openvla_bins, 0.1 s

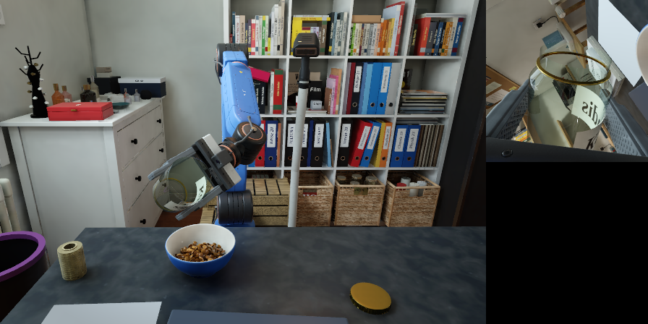R -146 64 631, -57 41 -71, 57 82 2, 85. Camera 446, 0 -95 -32

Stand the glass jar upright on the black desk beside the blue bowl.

123 128 130 146 119 147 149
